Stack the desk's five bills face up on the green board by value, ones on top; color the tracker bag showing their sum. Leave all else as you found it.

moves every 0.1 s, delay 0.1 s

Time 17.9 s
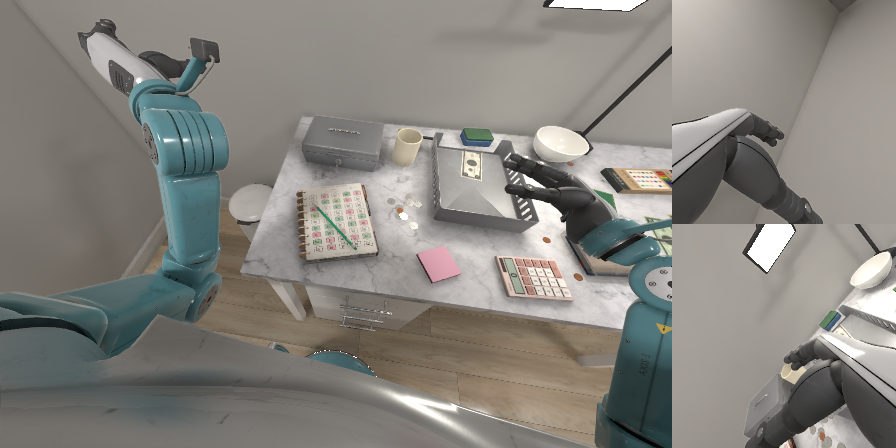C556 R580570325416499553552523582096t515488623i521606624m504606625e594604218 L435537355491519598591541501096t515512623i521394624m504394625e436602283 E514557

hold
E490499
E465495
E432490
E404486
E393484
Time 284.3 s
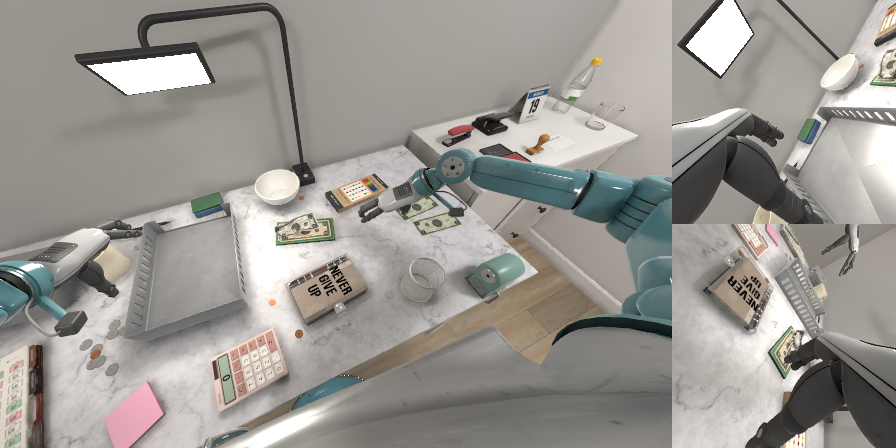C551 R539620355494595531402500480096t515488623i521606624m504606625e616557301 L399599306485594529499529404096t515513623i521394624m504394625e375557203 E480552

R551502493501497494500
R547502494501497494500
R536502495500498496500
R524501496499499497500
R512500498
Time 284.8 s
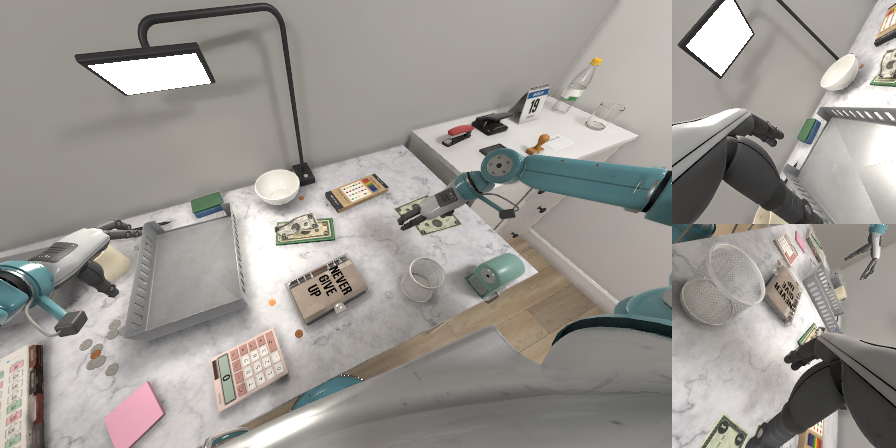C551 R564622351501595532404510475096t515488623i521606624m504606625e625547292 L399599306485594529499529404096t515513623i521394624m504394625e375557203 E480552

hold
R501501500
hold
R498501500
R490501503
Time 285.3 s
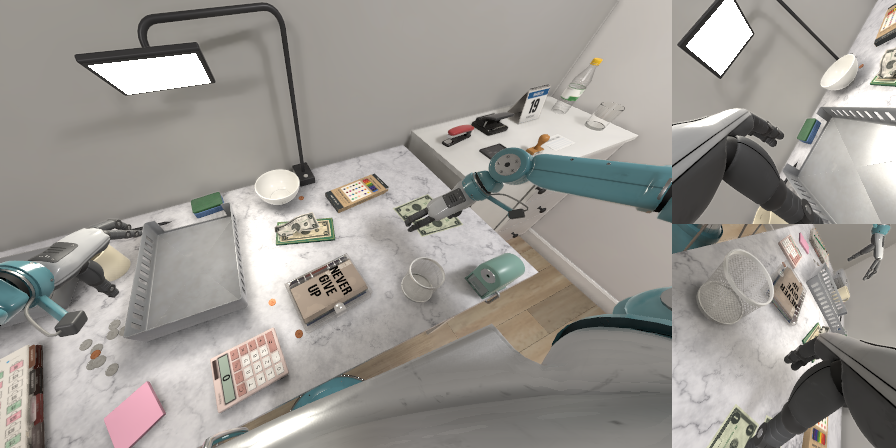C551 R567622351502595532404511475096t515488623i521606624m504606625e626546291 L399599306485594529499529404096t515513623i521394624m504394625e375557203 E480552

R480501506498500500500
R467502509496500500500
R456502512495501500500e477521527
R449502514495501500500
R447502515495501500500
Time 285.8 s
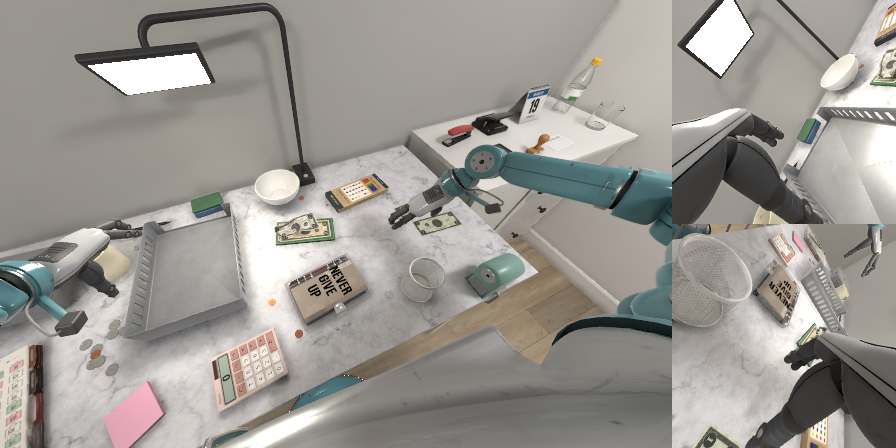C551 R554623354502596527404510475096t515488623i521606624m504606625e619554298 L399599306485595529499529404096t515513623i521394624m504394625e375557203 E480552

R447504515494501500500
R447504515494501500500
R446503515494501500500
R446503514495501500500
R446503514495501500500
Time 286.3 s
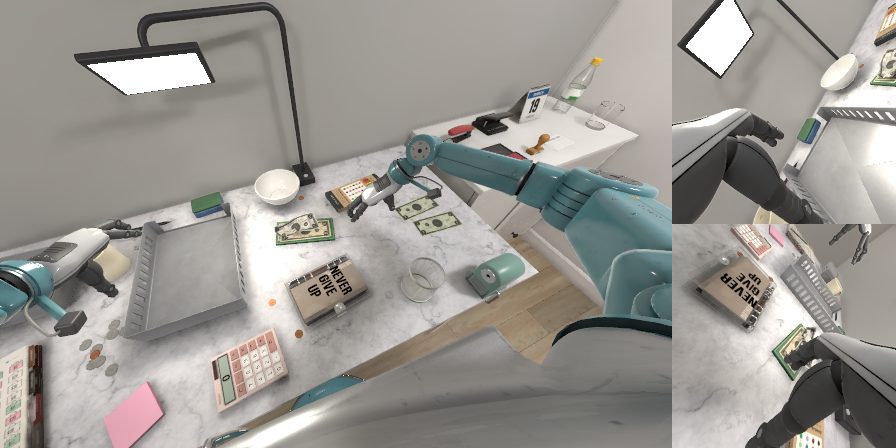C551 R526624361503599516403507475096t515488623i521606624m504606625e597564314 L399599306484595529499529404096t515513623i521394624m504394625e375557203 E480552

R448504514495501500500
R455508512495501500500
R463513510497501500500
R475518507
R485522504500500500500e475504500
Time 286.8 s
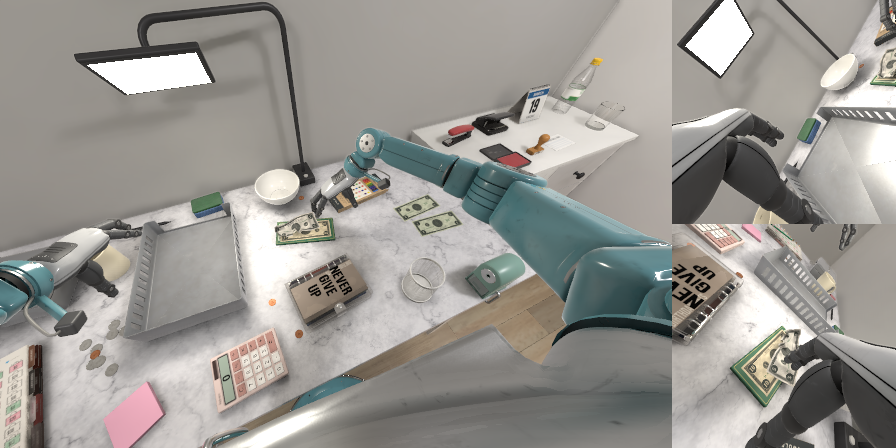C551 R501628367504600507403505476096t515488623i521606624m504606625e570568322 L399599306484595529499529404096t515513623i521394624m504394625e375557203 E480552

R493521501
R497516501
R499514500
R500512500500501500500
R503508497500503500500
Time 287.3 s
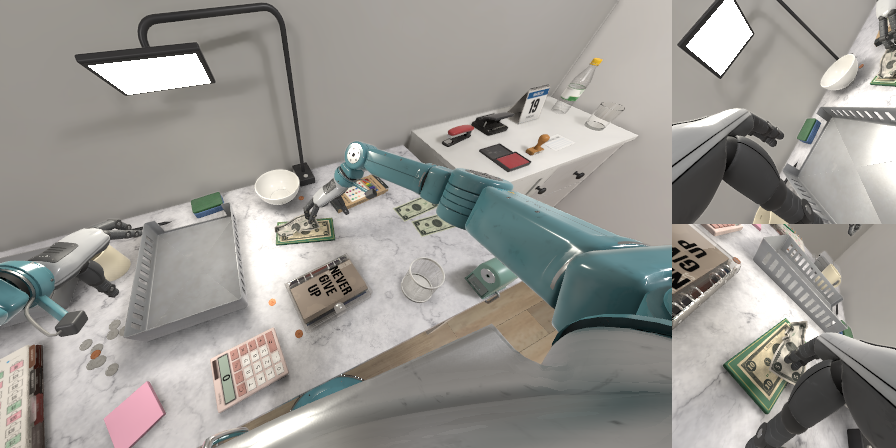C551 R496638368504600506403505476096t515488623i521606624m504606625e561571322 L399599306485594529499529404096t515513623i521394624m504394625e375557203 E480552

R505503493501506500500
R507501490500508500500
R508500490500508500500
R507500490500508500500
R507500490500508500500
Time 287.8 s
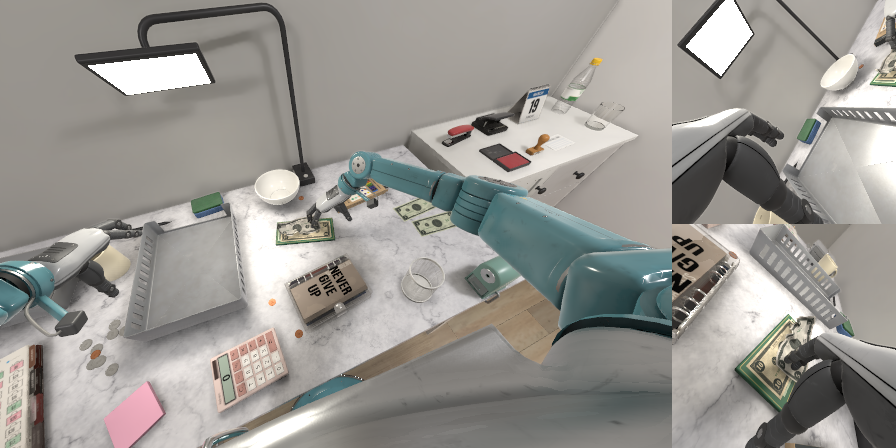C551 R499640365505600506401506487096t515488623i521606624m504606625e569573320 L399599306485594529499529404096t515513623i521394624m504394625e375557203 E480552

R507500490500507500500
R507500490500507500500
R507501490500507500500
R506500491500507500500
R503500495
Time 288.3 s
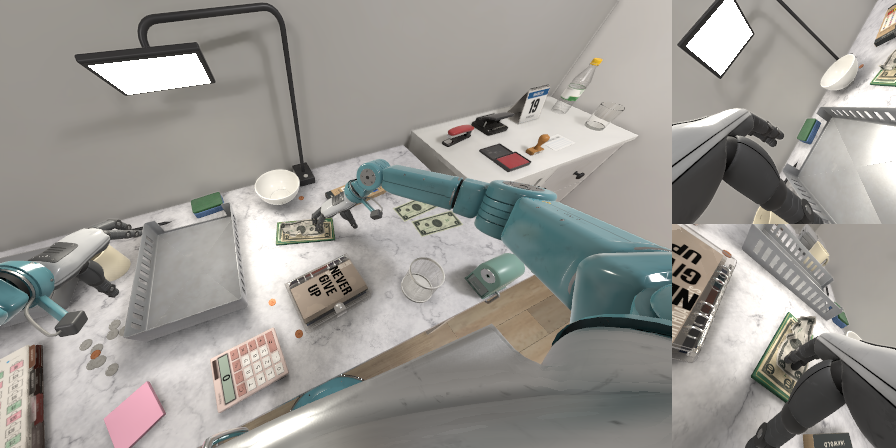C551 R503640360506600506400506500096t515488623i521606624m504606625e579573318 L399599306485595529499529404096t515513623i521394624m504394625e375557203 E480552

R501500498
hold
hold
R500499500
R500498501
R500497501
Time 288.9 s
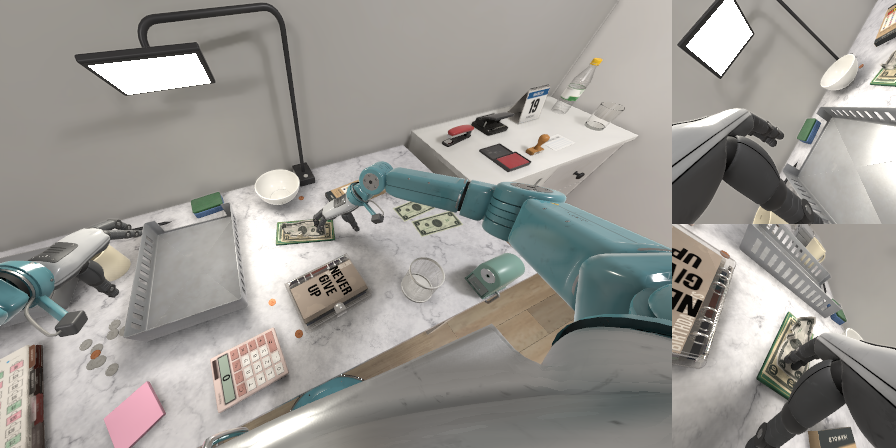C551 R504640358506600506400505504096t515488623i521606624m504606625e581573317 L399599306485594529499529404096t515513623i521394624m504394625e375557203 E480552

R500497500e501495503
R500496500
R500495500
R500494500
R500492500
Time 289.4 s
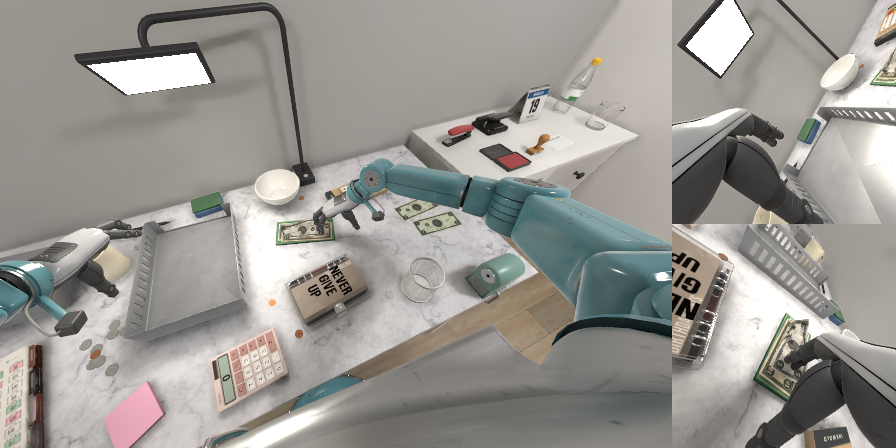C551 R504637358506600506400506504096t515488623i521606624m504606625e582571318 L399599306485595529499529404096t515513623i521394624m504394625e375557203 E480552

R500486500
R502480500
R510472501503497500500
R522468502506492499500
R537474503510487499500
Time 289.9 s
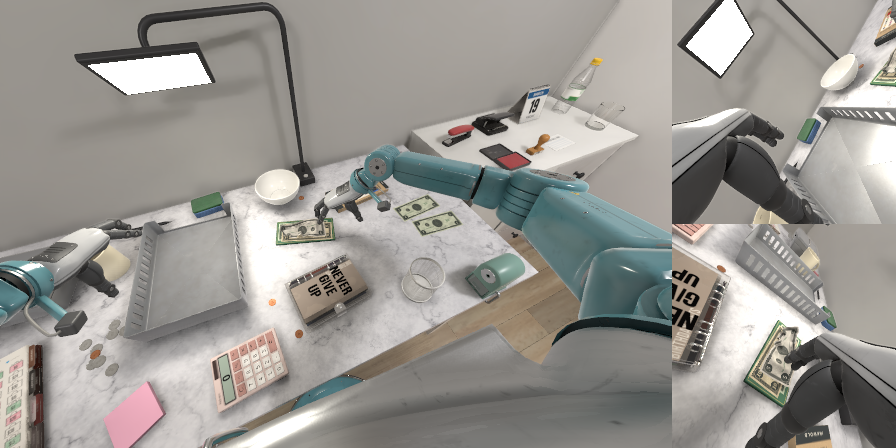C551 R507627359506599509400506501096t515488623i521606624m504606625e586568318 L399599306485594529499529404096t515513623i521394624m504394625e375557203 E480552

R547483504512484499500
R552490502512484498500
R553493499511487498500
R553497494507491499500
R553500490504495500500
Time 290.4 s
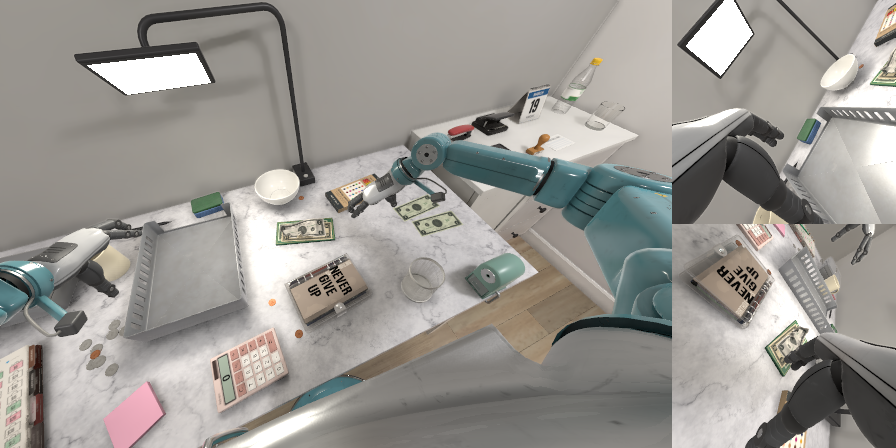C551 R532620360503595530403510477096t515488623i521606624m504606625e605560311 L399599306485595529499529404096t515513623i521394624m504394625e375557203 E480552

R552503487
R551504485500499499500
R548504485
R544504487
R535503490
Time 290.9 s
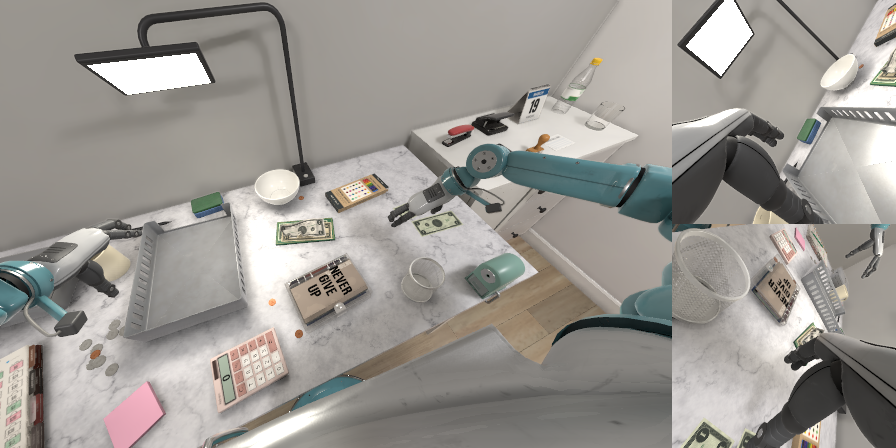C551 R559621353502595533404511474096t515488623i521606624m504606625e622551296 L399599306485594529499529404096t515513623i521394624m504394625e375557203 E480552

R524502493
R512501496
hold
hold
hold
B500496501
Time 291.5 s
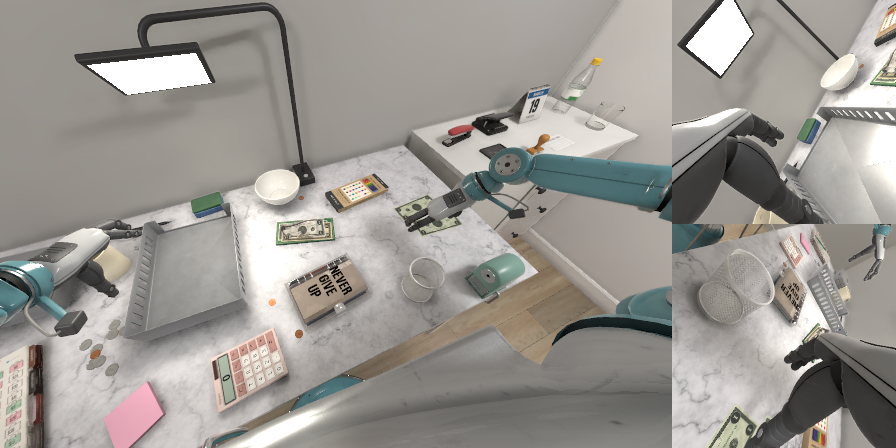C551 R567622351502595532404511474096t515488623i521606624m504606625e626546291 L399599306485595529499529404096t515513623i521394624m504394625e375557203 E480552

B501484505
B502468510
B503456514
B504451515
B504454514
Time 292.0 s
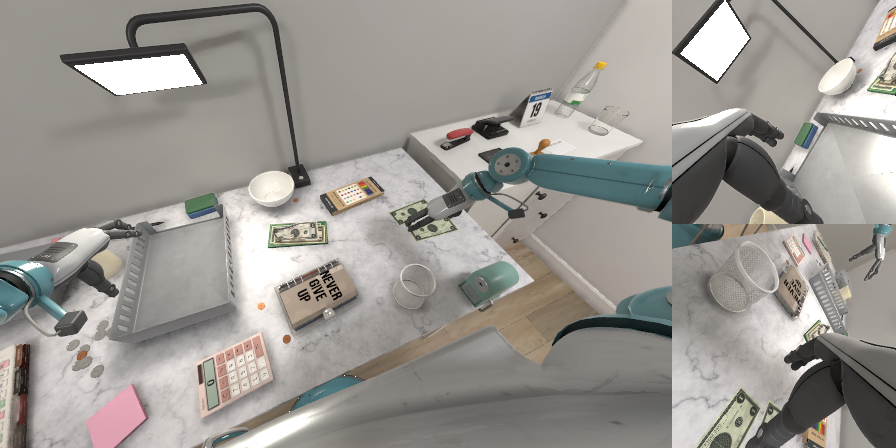C551 R567622351503595532404511474096t515488623i521606624m504606625e626546291 L399599306485594529499529404096t515513623i521394624m504394625e375557203 E480552

B503464511
B501480506
hold
hold
hold
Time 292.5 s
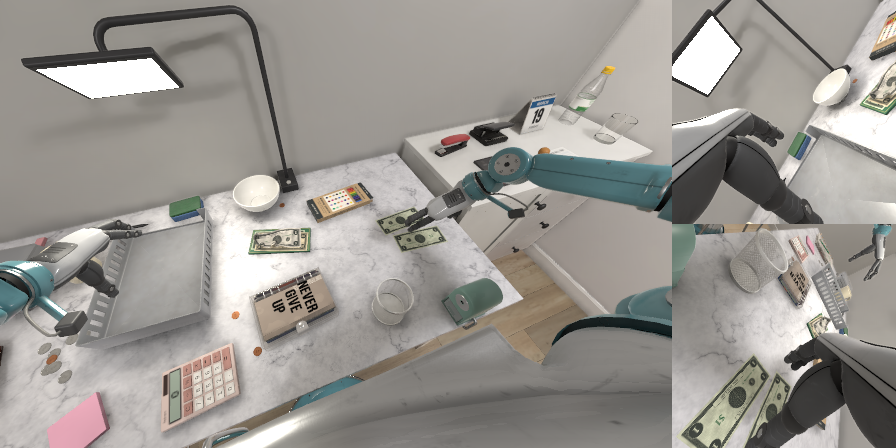C551 R567622351502595532404511474096t515488623i521606624m504606625e625546291 L398599306484594529499529404096t515513623i521394624m504394625e374557203 E480552

hold
hold
hold
hold
R502510502495500501500
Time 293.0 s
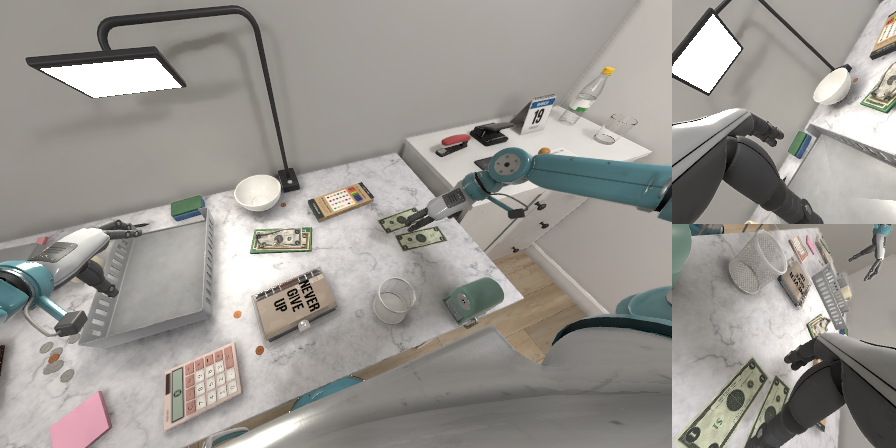C551 R567622351502595532404511474096t515488623i521606624m504606625e626546291 L399599306485594529499529404096t515513623i521394624m504394625e375557203 E480552

R503521505490500503500
R504531507486501504500
R504535507485501504500
R503532505489500503500
R502525503494500501500
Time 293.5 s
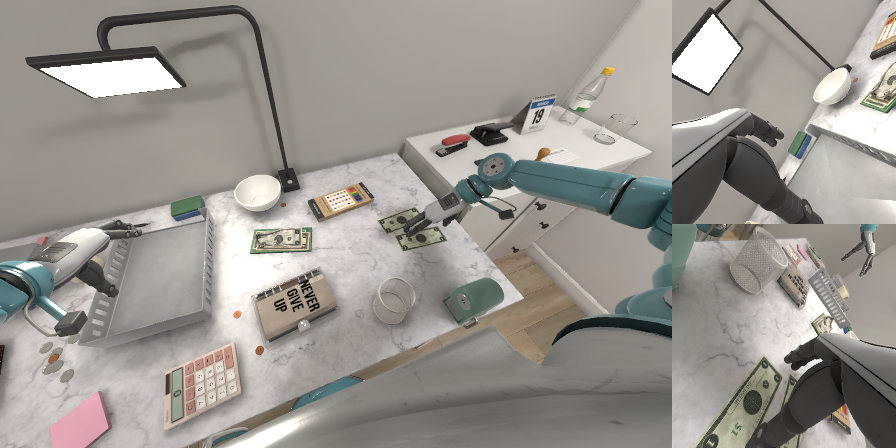C551 R569633352498599514404502474096t515488623i521606624m504606625e620556297 L399599306485595529499529404096t515513623i521394624m504394625e375557203 E480552

R501520501497501500500
R500517500t500502501i500497501m500497500
R500512500500500500500t500508501i500492501m500492500
R501506500t500512501i500489501m500488500
Rt500513501i500487500m500488500
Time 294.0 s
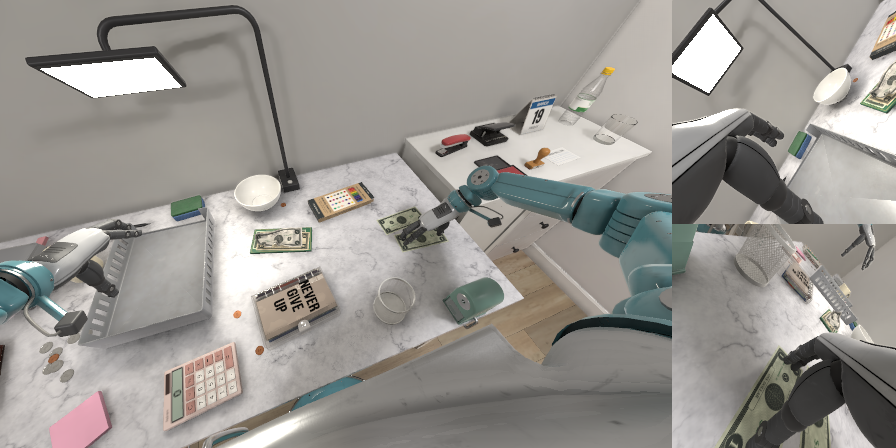C551 R569644353496600508403498474096t515490623i521600625m504602625e614563300 L399599306485594529499529404096t515513623i521394624m504394625e375557203 E480552

R501501500t500511501i500488500m500488500
Ri500487500m500488500
R500501500i500487500m500488500
R499501500t501506499i501494500m500489500
R500500500t501510500i501495500m500495500
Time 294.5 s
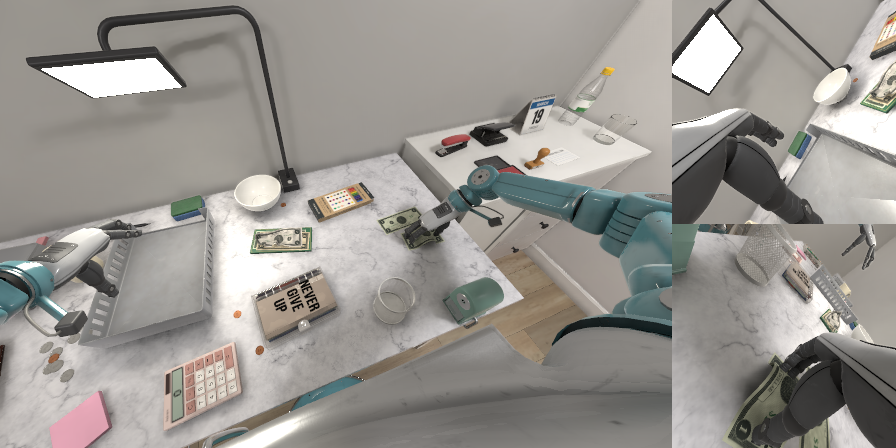C551 R569643353496600509403499474068t514501625i521584625m504585625e615563300 L399599306485594529499529404096t515513623i521394624m504394625e375557203 E480552

R500499500t501512500i500495500m500496500
R500498500t501511500i500495500
R500497500t501500500i500498500
R500497500t500499500i500497500m500496500
R500497500t500499500i500497500
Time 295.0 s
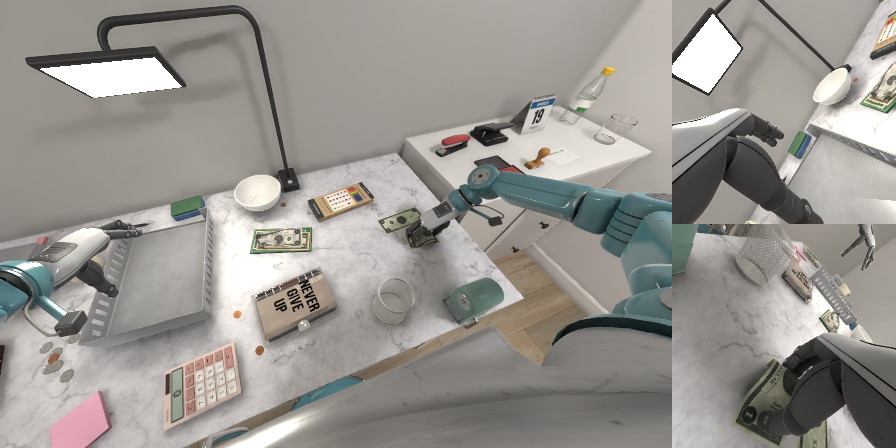C551 R569643353496600508403499474050t515513625i521577625m504577625e615563300 L399599306485595529499529404096t515513623i521394624m504394625e375557203 E480552

Rt500502500
R500498500i500497500m500498500
R500498500t500502500m500498500
R500498500t500502500i500498500m500498500
R500498500t500503500i500498500m500498500
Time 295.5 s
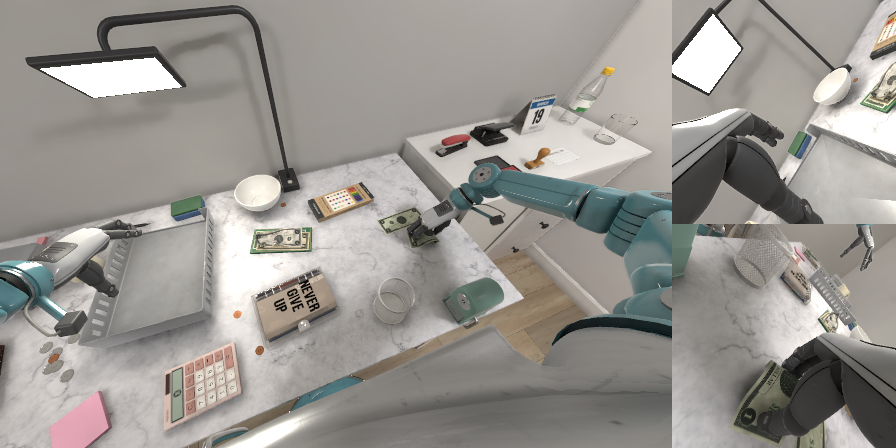C551 R569641353496600508403499474046t515513625i521573625m504573625e615562300 L399599306485594529499529404096t515513623i521394624m504394625e375557203 E480552

R500498500m500498500
hold
R500499500i500498500m500498500
R500497500t500501500
R500489500
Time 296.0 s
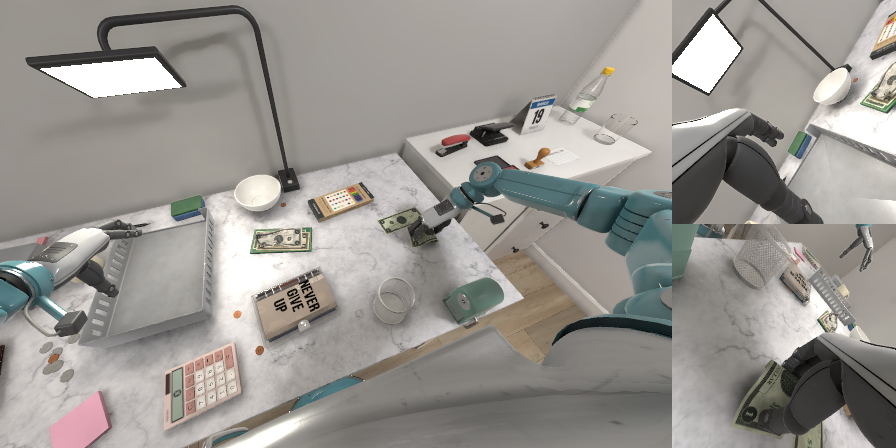C551 R569641353496600508403499474041t515515625i521571625m504570625e615562300 L399599306485594529499529404096t515513623i521394624m504394625e375557203 E480552

R500480500502500499500t500501500i500499500m500499500
R500469499509500497500t500501500m500499500
R499462497515501496500i500499500
R499465496516501496500t500501500m500499500
R499475497513500497500i500499500m500499500
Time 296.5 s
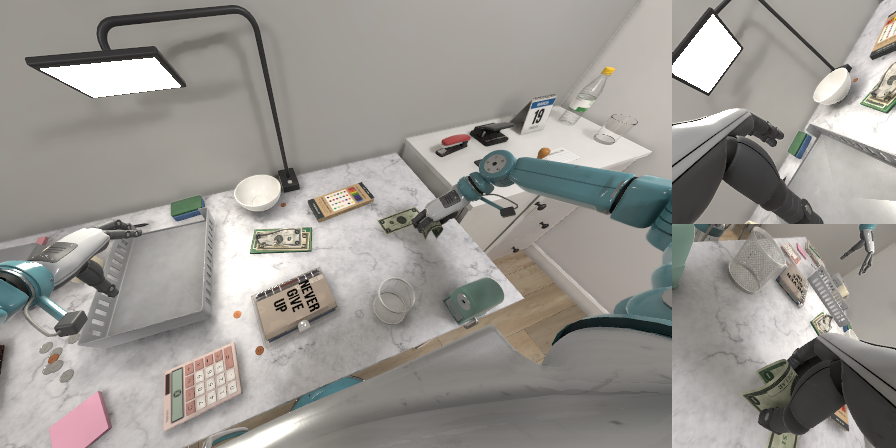C551 R569628353500598520403505475038t515516625i521570625m504569625e622552295 L399599306485594529499529404096t515513623i521394624m504394625e375557203 E480552

R500488500t500501500
R500496501502500500500t500501500i500499500m500499500
Rt500502500
Rm500499500
R499501499i500499500
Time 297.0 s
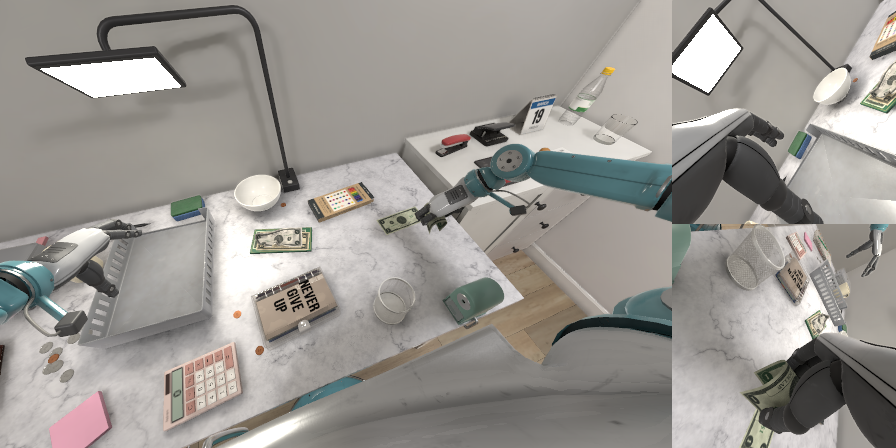C551 R569621353503595532404511476035t516518625i521568625m505567625e626546291 L399599306485595529499529404096t515513623i521394624m504394625e375557203 E480552

R491500499500500501500m500499500
R480499499499501502500t500501500i500499500m500499500
R466498500499501503500i500499500m500499500
R454498499499501504500m500499500e488513515
R448498499499502505500t500501500i500499500
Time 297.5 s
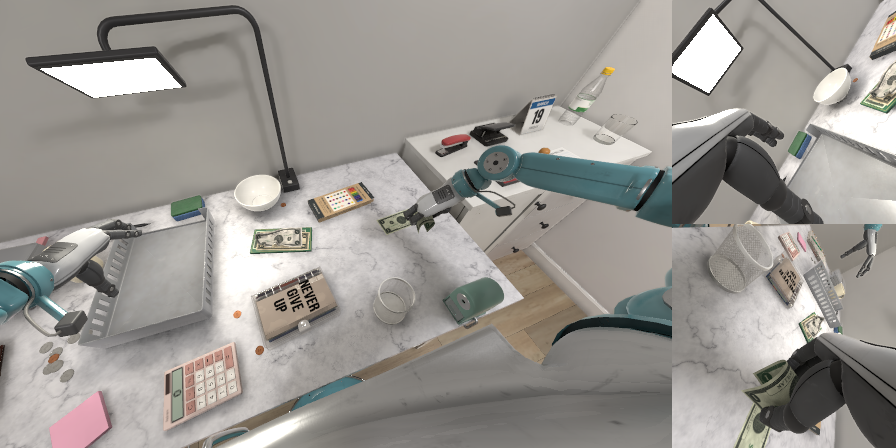C551 R558621353500595531403507477033t516519625i521567625m505566625e624549293 L399599306485594529499529404096t515513623i521394624m504394625e375557203 E480552

R446497499499502505500m500499500
R446498498499502505500t500501500i500499500
R445497498499502505500t500502500m500499500
R445497499499502506500i500499500
R445498499499502506500m500499500e473516520
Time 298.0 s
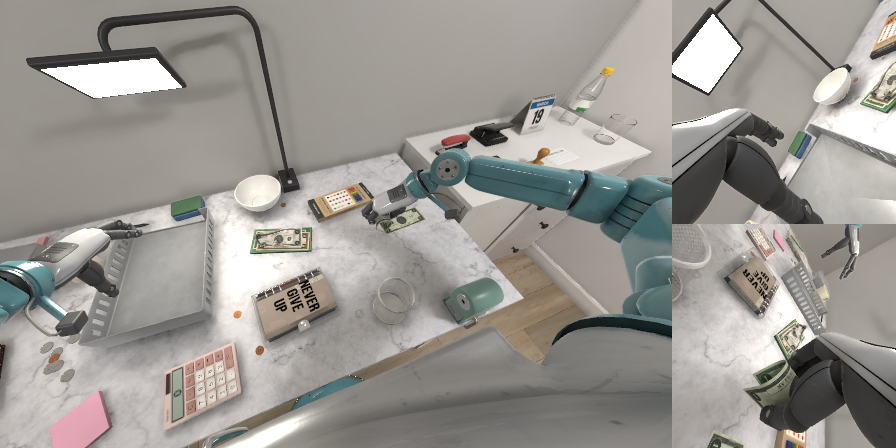C551 R529620352493595529402498481030t516520625i521566625m505565625e614559303 L399599307484595529499529404096t515513623i521394624m504394625e375557203 E480552

R446498499499502505500i500499500m500499500
R445497498499502505500t499501500i500499500m500498500
R445497498499502506500
R446497498499502506500t500501500i500499500
R446498499499502505500t500502500i500499500
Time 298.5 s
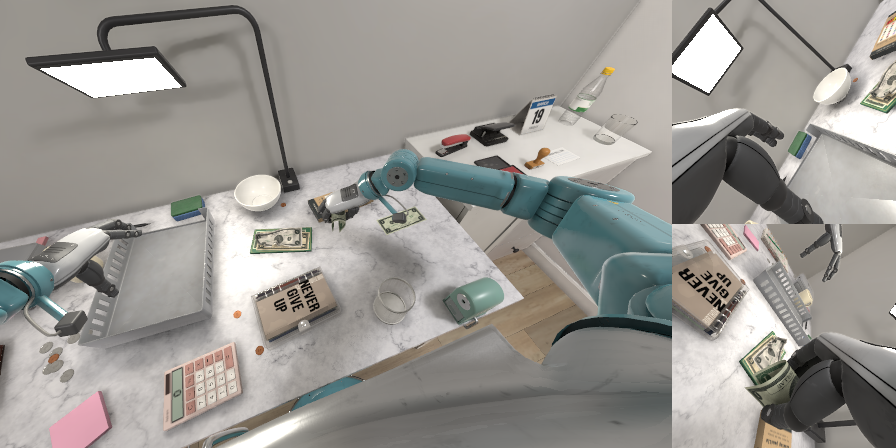C551 R500618350484595527402488484027t515521625i521565625m505563625e597567313 L399599306484595529499529404096t515513623i521394624m504394625e375557203 E480552

R446498499499502505500i500499500m500499500
R446497498499502505500i500499500
R447498498499502505500i500498500
R451505499496502500500t500501499m500499500e453504508
R457514500492502494500
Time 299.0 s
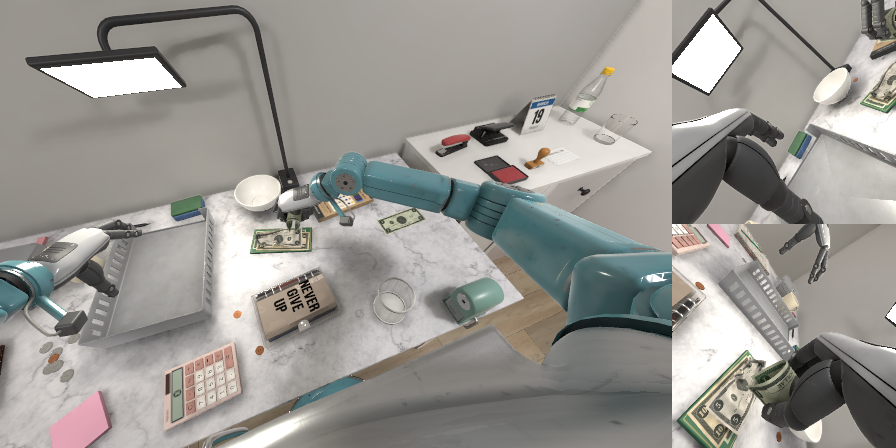C551 R471617349478594524403480488024t515523625i521563625m505562625e575574318 L399599306484594529499529404096t515513623i521394624m504394625e375557203 E480552

R473521502490502488500t500501500m500499500
R489524502489502486500
R498522501492501489500
R500519500496500494500
R500512500t500492501i500510502m499511502
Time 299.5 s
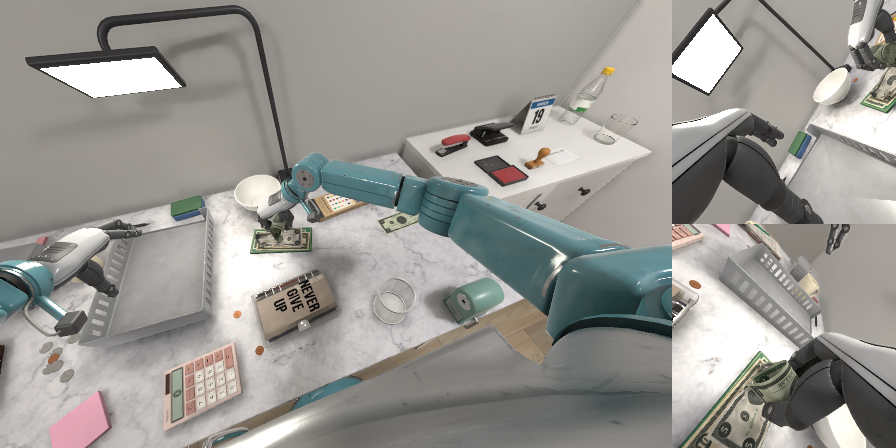C551 R462628349497600509400498493022t515524624i521562625m505561625e553573320 L399599306485594529499529404096t515513623i521394624m504394625e375557203 E480552

R500506500t499476501i500527503m499527503
R500503500t500467499i500539499m500540500
Rt500472497m500530499
R500502500i500518496m500520497
R500503500
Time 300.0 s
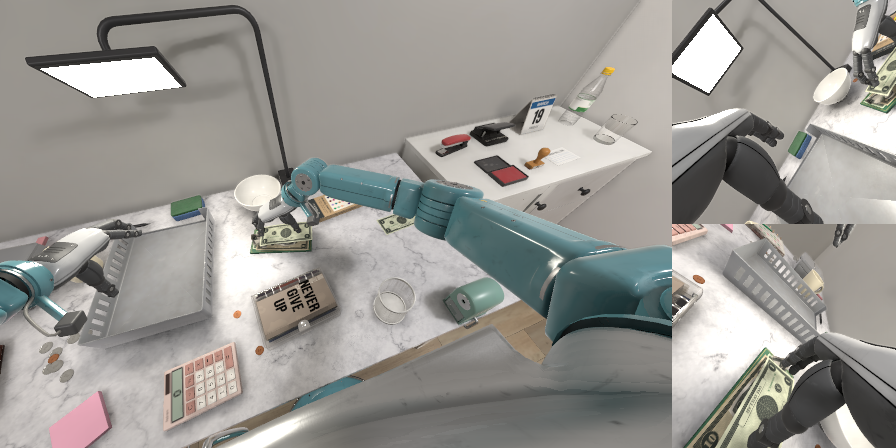C551 R462631349498600509400499493094t515491624i521601625m504600627e551574319 L399599306485594529499529404096t515513623i521394624m504394625e375557203 E480552

R500504500
R500504500
R500503500
R500502500
R500502500
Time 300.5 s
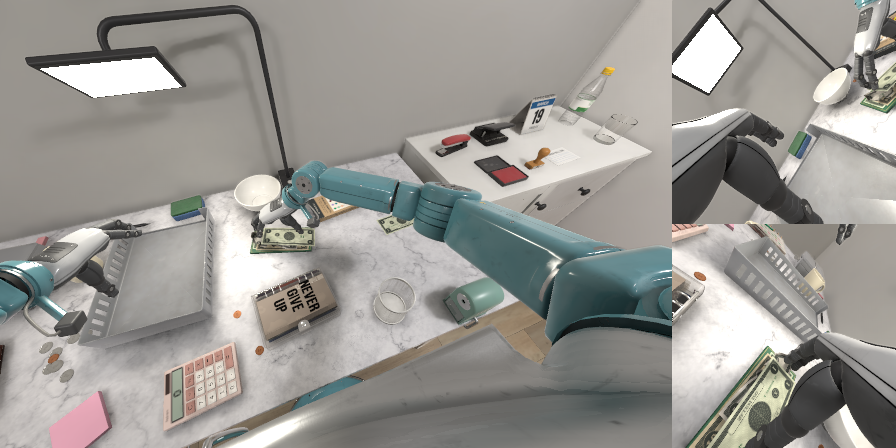C551 R462633349498600509400499493096t515488623i521605624m504606625e551575319 L399599306485595529499529404096t515513623i521394624m504394625e375557203 E480552

R500502500
R500502500
hold
R501501500
R501501500
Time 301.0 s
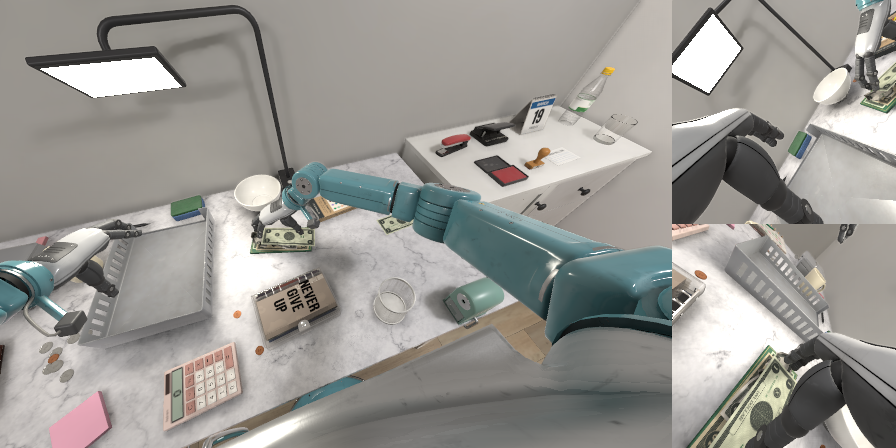C551 R462634349498600509400499493096t515488623i521605624m504606625e550575319 L399599306485594529499529404096t515513623i521394624m504394625e375557203 E480552

hold
hold
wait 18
R509497502500500504500
R519494504499499509500
R526495504499499512500
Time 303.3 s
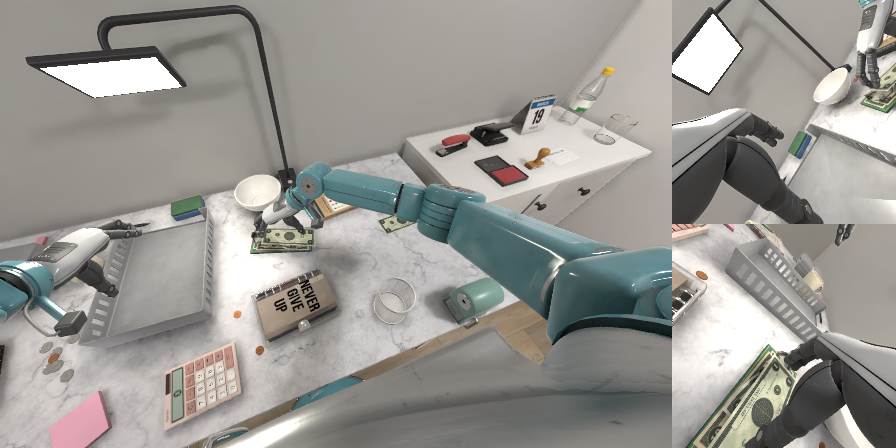C551 R466633350492599508401492492096t515488623i521605624m504606625e557577318 L399599306485594529499529404096t515513623i521394624m504394625e375557203 E480552

R528498504499499513500
R525504503499499512500
R519510502499499509500
R510514500500499505500
R503514500
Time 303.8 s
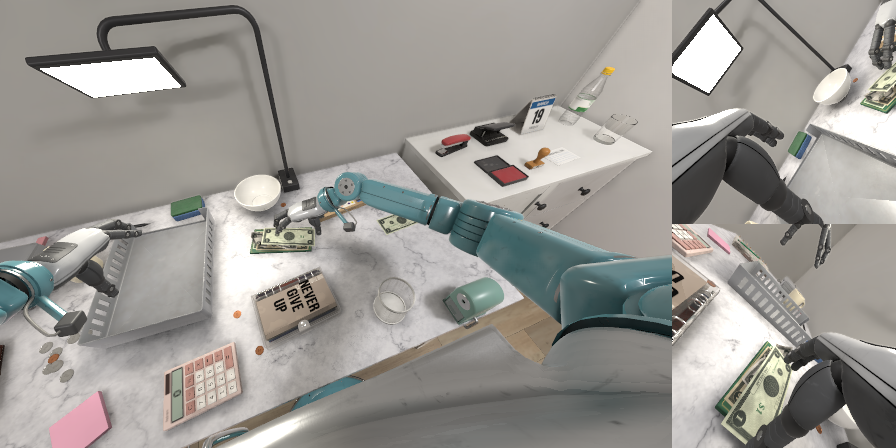C551 R476636351474596507404475491096t515488623i521605624m504606625e569583314 L399599306485595529499529404096t515513623i521394624m504394625e375557203 E480552

R497510500
R494505499
R492501499
R493500500
R493500500
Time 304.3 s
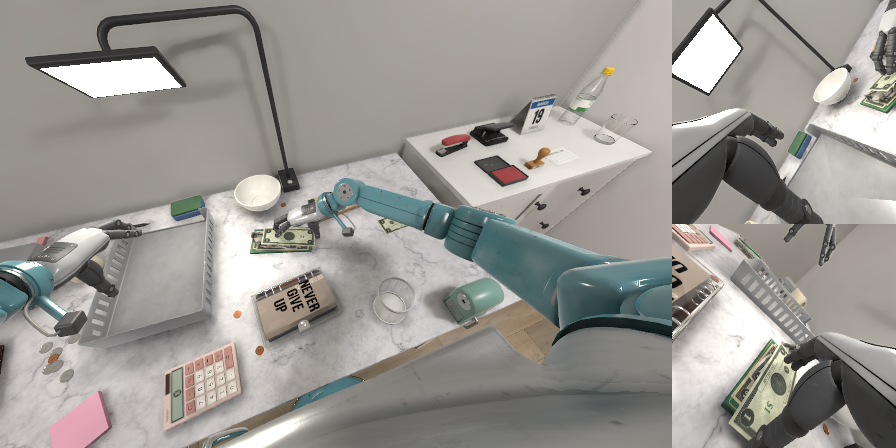C551 R474638351474596507404475491096t515488623i521605624m504606625e567584313 L399599306485594529499529404096t515513623i521394624m504394625e375557203 E480552

R493499499
R493498499
R494497500
Re498496503
hold
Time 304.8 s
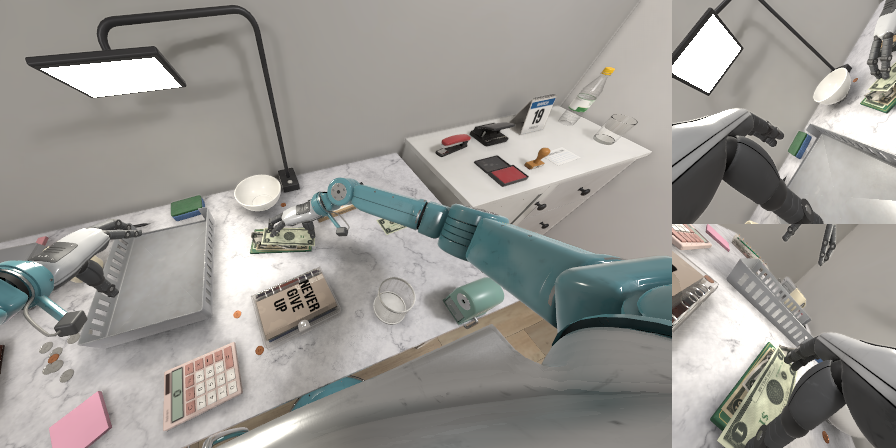C551 R470637351474596507404475491096t515488623i521605624m504606625e564584314 L399599306485594529499529404096t515513623i521394624m504394625e375557203 E480552

hold
hold
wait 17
R506498500
R512497501
R514500501
